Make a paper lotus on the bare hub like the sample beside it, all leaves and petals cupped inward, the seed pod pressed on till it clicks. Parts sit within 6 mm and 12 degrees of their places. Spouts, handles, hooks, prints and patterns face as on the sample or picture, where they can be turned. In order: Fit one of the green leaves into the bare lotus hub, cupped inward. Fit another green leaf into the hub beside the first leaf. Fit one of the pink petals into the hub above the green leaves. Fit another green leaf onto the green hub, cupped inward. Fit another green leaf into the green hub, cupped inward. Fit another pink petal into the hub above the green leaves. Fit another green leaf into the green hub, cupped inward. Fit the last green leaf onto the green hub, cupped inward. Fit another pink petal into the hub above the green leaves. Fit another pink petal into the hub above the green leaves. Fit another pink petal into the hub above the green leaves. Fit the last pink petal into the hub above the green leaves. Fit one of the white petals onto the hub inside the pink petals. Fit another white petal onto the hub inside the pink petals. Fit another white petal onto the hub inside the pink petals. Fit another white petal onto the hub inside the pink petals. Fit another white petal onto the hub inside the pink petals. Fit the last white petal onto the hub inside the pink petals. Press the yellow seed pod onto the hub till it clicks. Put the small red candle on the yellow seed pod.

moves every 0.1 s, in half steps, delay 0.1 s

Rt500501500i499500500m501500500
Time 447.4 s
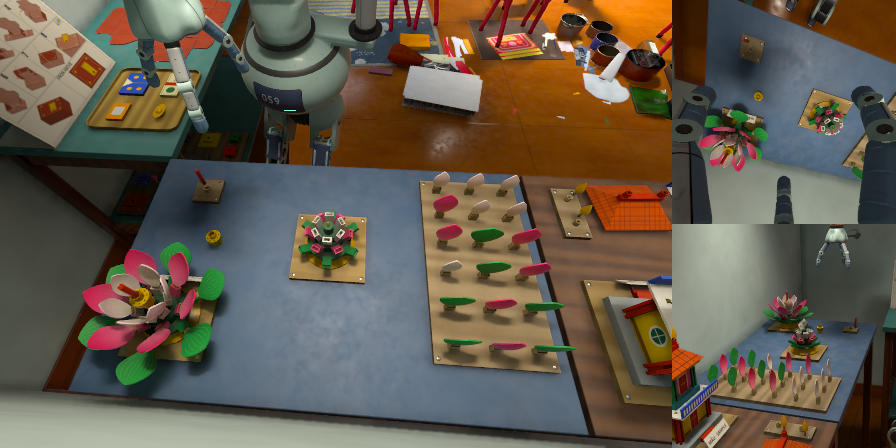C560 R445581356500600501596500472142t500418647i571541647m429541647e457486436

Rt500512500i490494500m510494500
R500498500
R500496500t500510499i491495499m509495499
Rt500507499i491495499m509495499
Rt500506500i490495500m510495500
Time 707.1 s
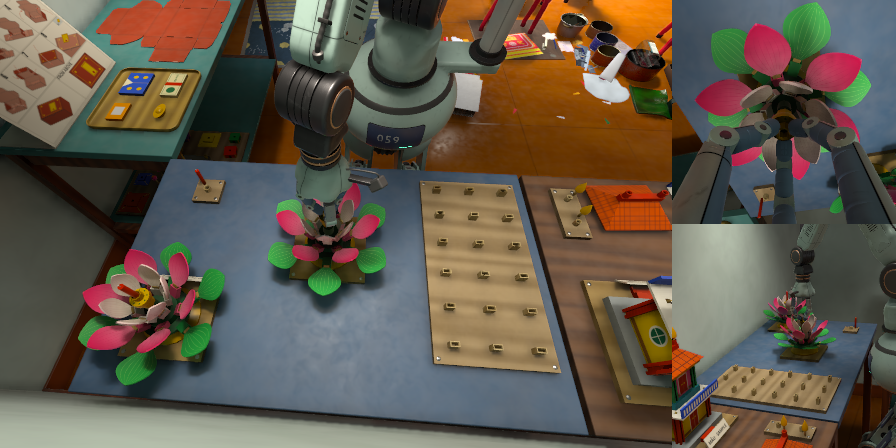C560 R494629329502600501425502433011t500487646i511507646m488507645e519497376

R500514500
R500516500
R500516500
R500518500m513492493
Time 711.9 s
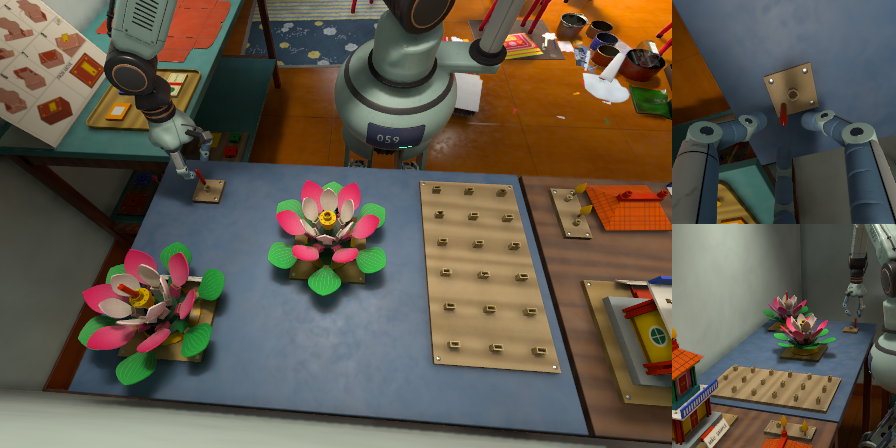C560 R412646375500600500422500438041t500471646i524515647m475514647e470520389

hold
R502508501t500504500i495497500m505497500
R502514501
R500518500501500498500t500504501i495497500m505497500
R500518500t500504500i495497499m505497499
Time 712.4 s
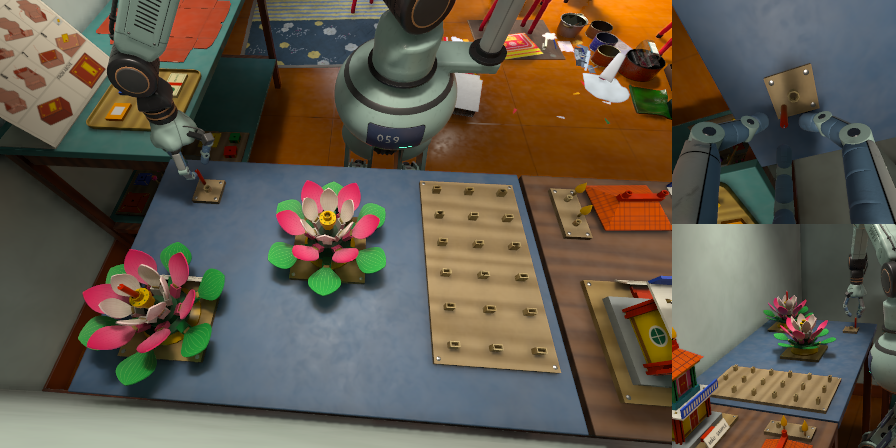C560 R412648375501600500422501438032t500475647i520512647m480512647e469522389

R500518500t500505500i495497500m505497500
R499518502t500506500i496497500m505497500
R499516502t500505500i496497500m504497500
R500512500t500505500i495497500m505497500
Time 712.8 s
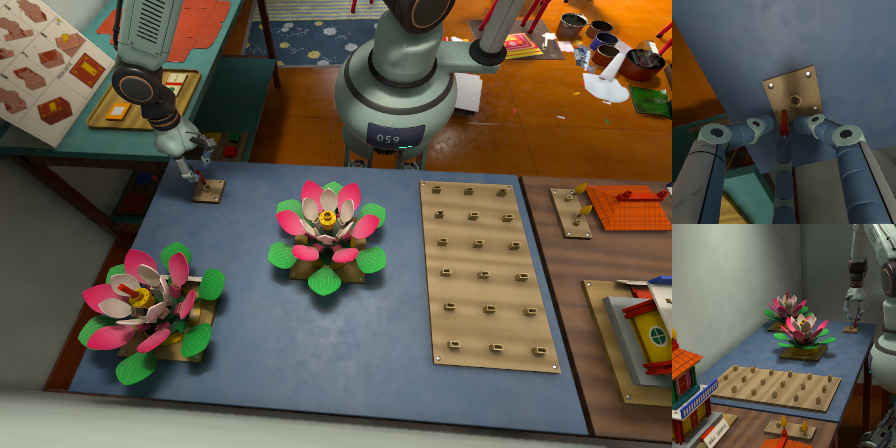C560 R412652375501600500422501438021t500481647i516509647m485509647e468524388

R500508500t500505500i495497500m505497500
R500506500t500505500i495497500m505497500
R500504500t500505500i495497500m505497500
R500504500t500505500i495497500m505497500
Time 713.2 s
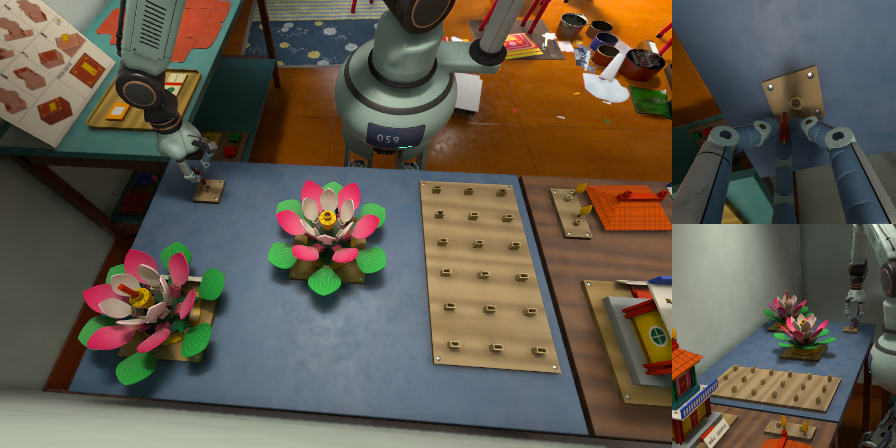C560 R412654375501600500422501438009t500487647i510506647m490506647e467525388

Rt500501499i498499499m502499499
Rt500507496i491494494m510495494
R500502500t500512493i483490488m517490488
R500500500t500516491i479488485m520488485
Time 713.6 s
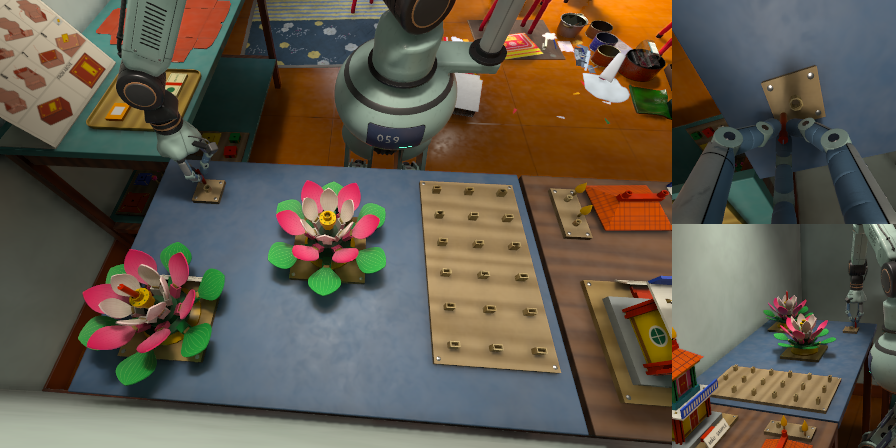C560 R412654375501600500422501438005t500488646i509505647m492505647e467525388

R500490500i480489486
R501480498m519489486
R509468495
R517458490
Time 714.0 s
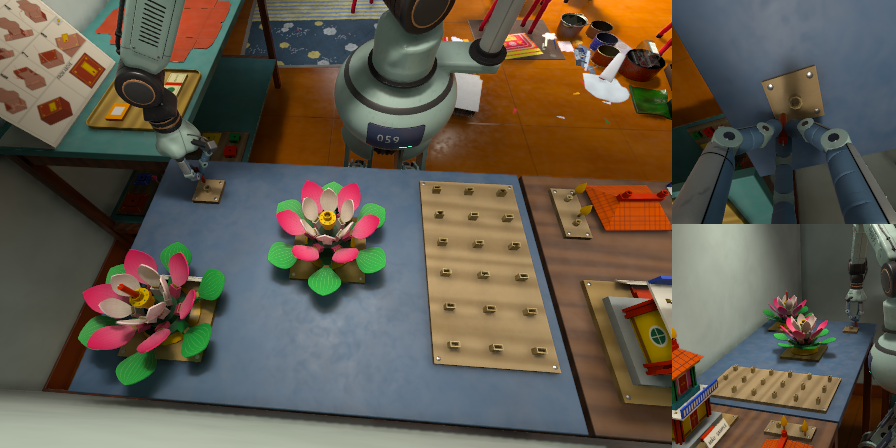C560 R413650375501600500422501438004t500489646i508505646m492504646e469522388

R535454481
R552454471
R567454462
R576452457
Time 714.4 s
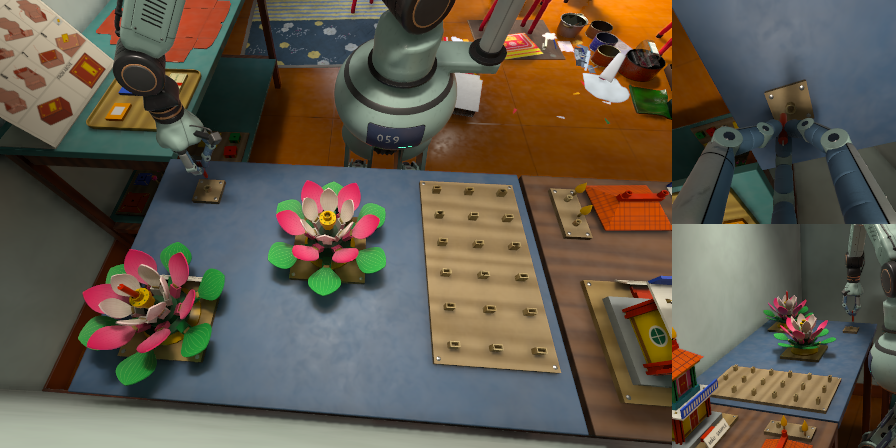C560 R422641370501600500422501438004t500489646i508505646m492504646e479513387

R579452454
R580452453
R582452453498498499500
R581454455
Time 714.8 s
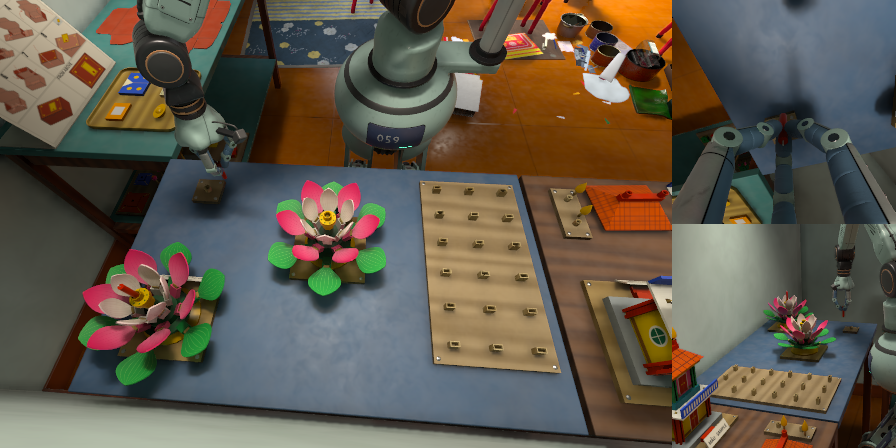C560 R439631360500600500422500438004t500489646i508505646m492504646e494502385

R582456453
R582456453501498498500
R584456454
R587458453
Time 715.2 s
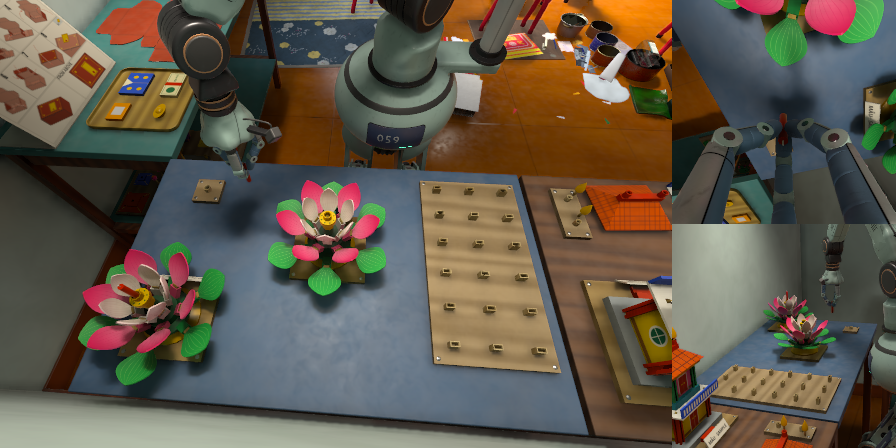C560 R457621350500600500423500437004t500489646i508505646m492504646e508495386

R585462452499498497500
R587464451
R586468451501498498500
R585476452
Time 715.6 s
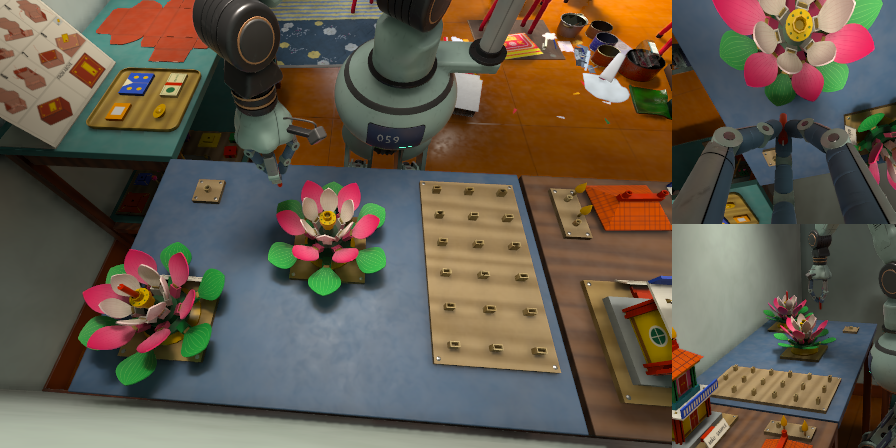C560 R478612339500600501424501435004t500489646i508505646m492504646e519491388

R577490455
R567504462
R547518473
R530526481
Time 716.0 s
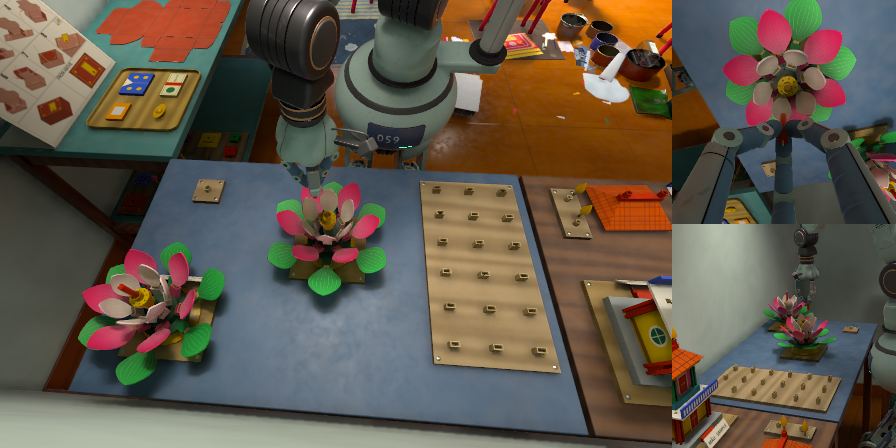C560 R492612330500600501424501435004t500489646i508505646m492504646e524491386

R515528491
R503522497
R500512500
hold
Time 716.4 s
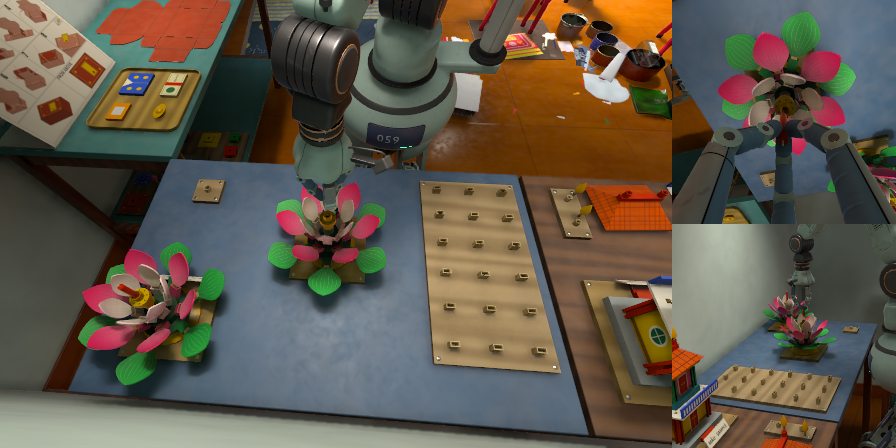C560 R494617329501600501424501435004t500489646i508505646m492504646e523493383

hold
R498510499498498499500
R496518498
R496516498498500499500
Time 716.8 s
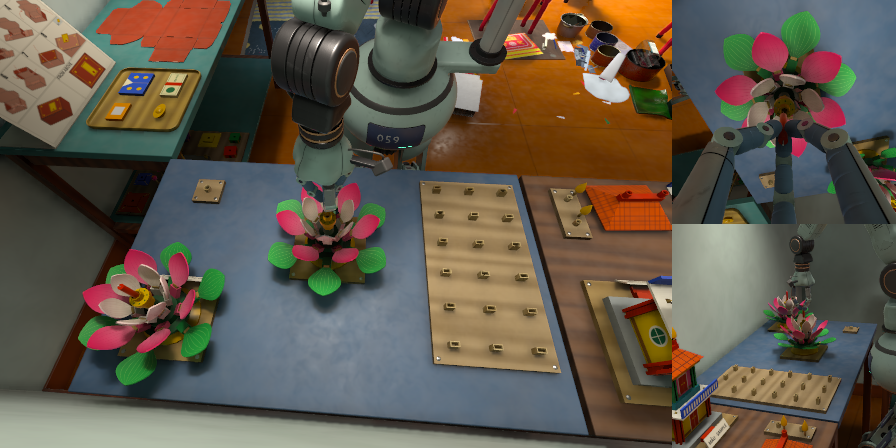C560 R494618329501600500424501435004t500489646i508505646m492504646e522493382

R498512499
R502512501
R502512501
R500514500
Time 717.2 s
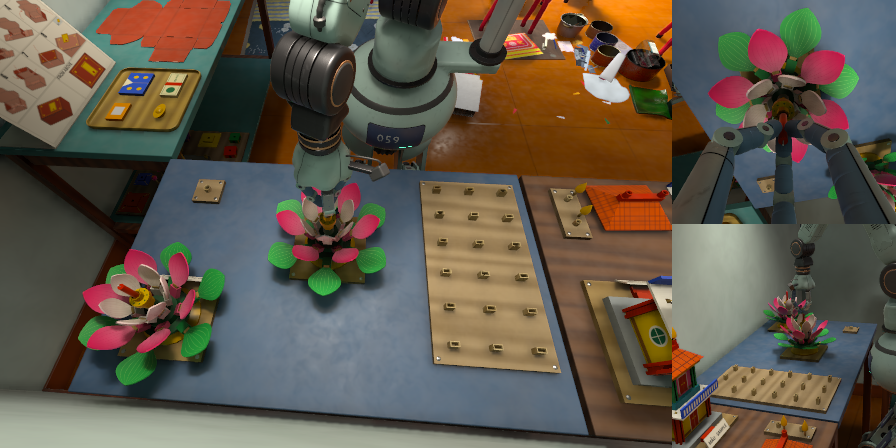C560 R494621329501600500424501435004t500489646i508505646m492504646e522494380

R500514500
R500512500
R500512500
hold
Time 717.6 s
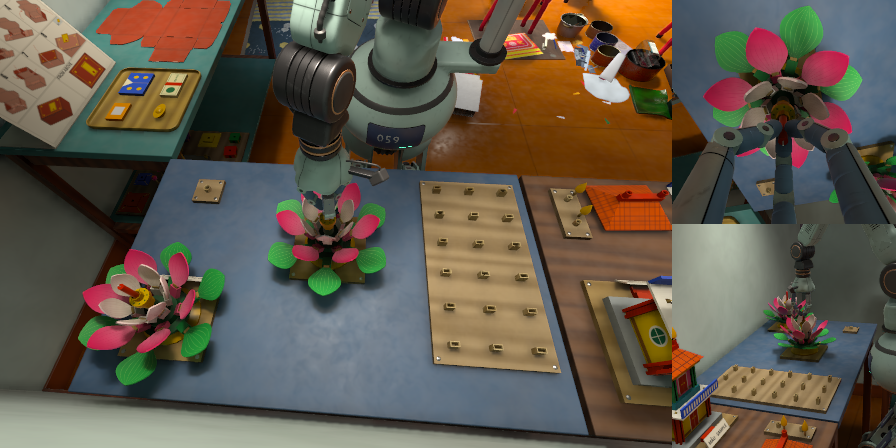C560 R494623329501600499424501435003t500489646i508505646m492504646e521495379

hold
R500504500t500511494i485492490m514492491
R500500500t500504498i495497497m505497497
R500500500t500499500i501500500m499500500
R500498500t500497500i502501500m498501500
R500494500t500495500i504502500m496502500
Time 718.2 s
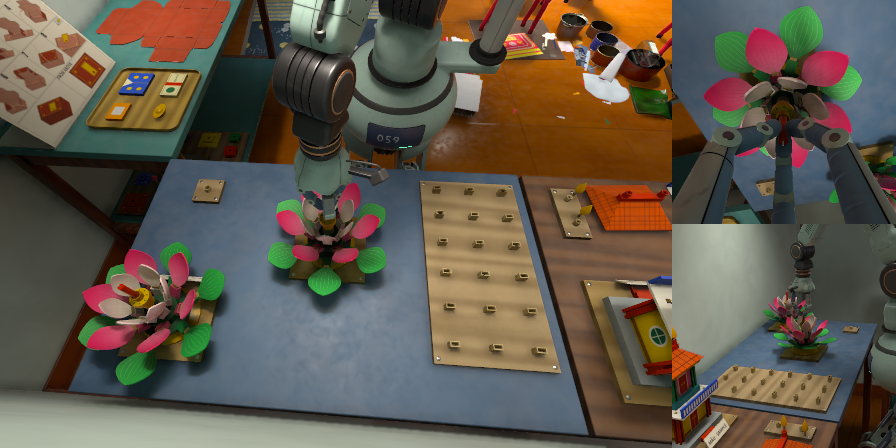C560 R494623329501600499424501435007t500488646i510505647m491505646e521495379

R500490500t500483500i516509500m484509500
R500482500t500479500i521512500m479512500
R500472500t500484500i516510500m484510500
R499458502
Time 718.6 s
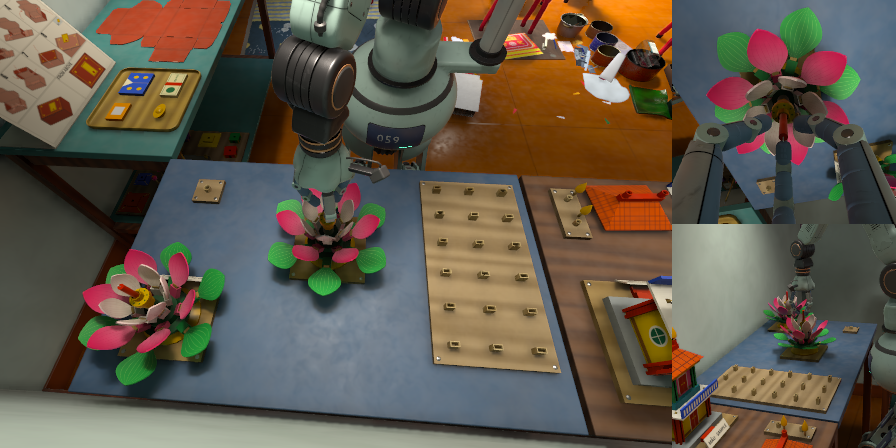C560 R494619329501600499424501435048t500467646i527515646m473515646e522493382

R502446505i503502500
R504436511
R508430517
R512432523
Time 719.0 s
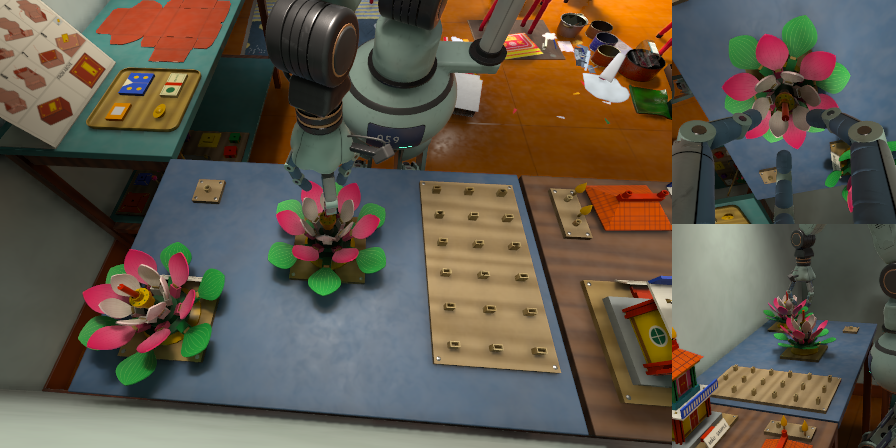C560 R494606331501600499424500435053t500465646i530517646m470517646e527489391

R516440529
R515454531
R513464530
R509476524
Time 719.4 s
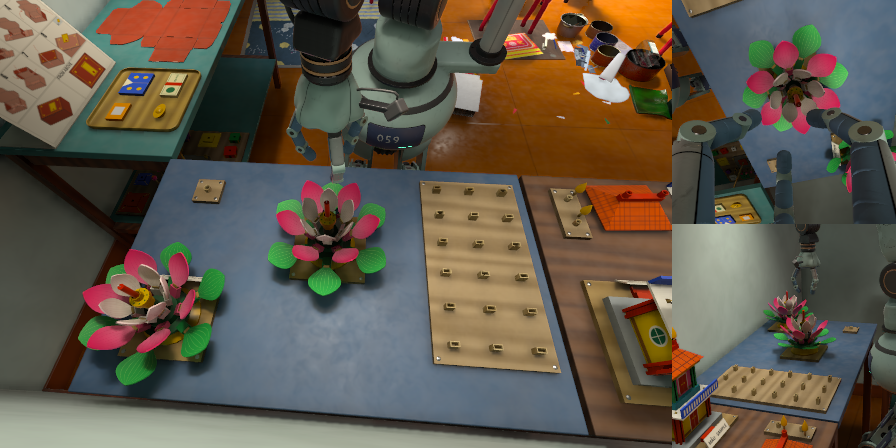C560 R497596336501600499424500435053t500465646i530517646m470517646e532485402

R506486516
hold
R502500501
hold
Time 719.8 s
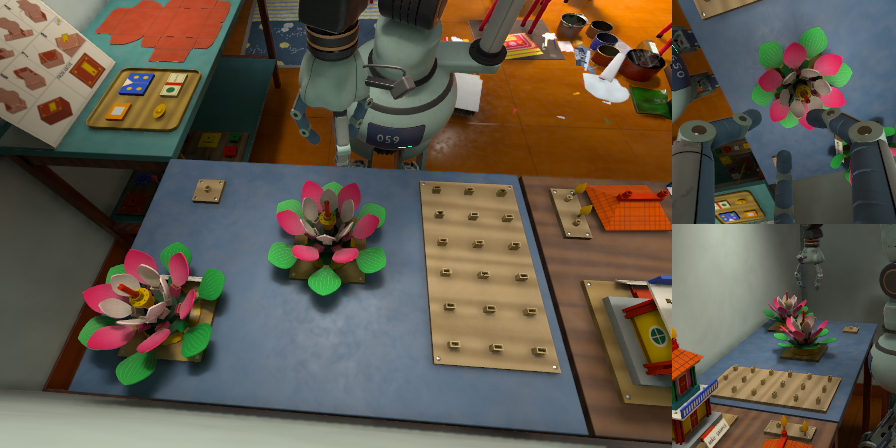C560 R498593339501600499424501435053t500465646i530517646m470517646e534484404

R500500500
hold
hold
hold
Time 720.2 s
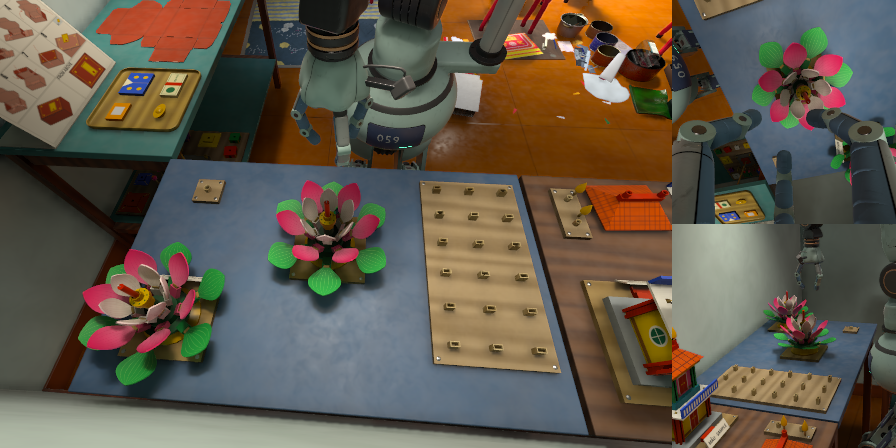C560 R498593339501600499424501435053t500465646i530517646m470517646e533484404

hold
hold
hold
hold
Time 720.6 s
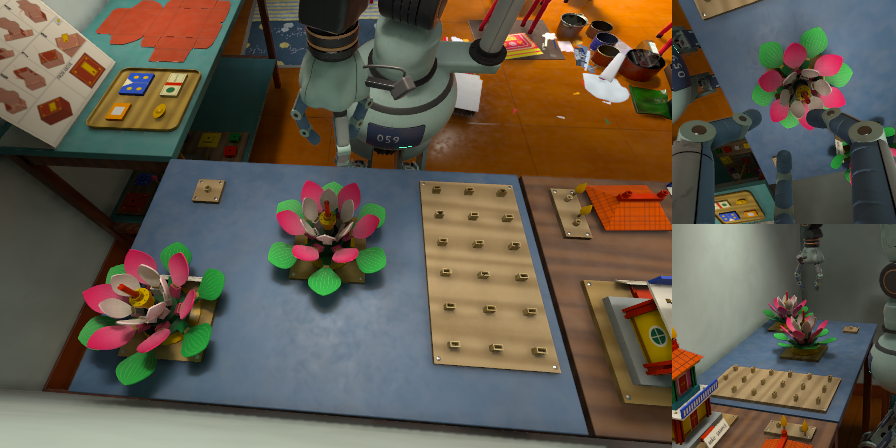C560 R498593339501600499424501435053t500465646i530517646m470517646e533484404

done
